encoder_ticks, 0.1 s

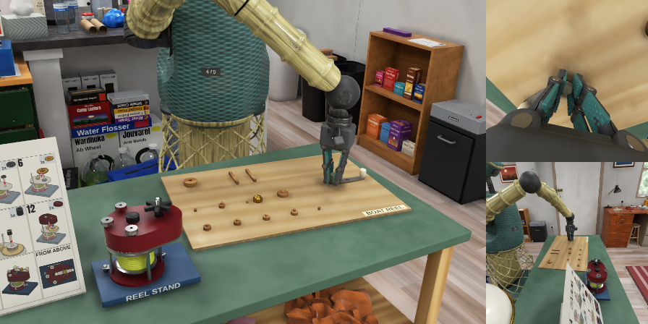R joints 120 -17 54 92 -53 -50 113, 559 338 35, 0 0 -100, -46 -89 0, 14. Torso joints 550. Camera 1755 49 631, -91 3 -42, 3 100 2
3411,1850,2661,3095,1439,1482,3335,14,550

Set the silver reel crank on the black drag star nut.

3412,1853,2660,3097,1439,1482,3333,6,550
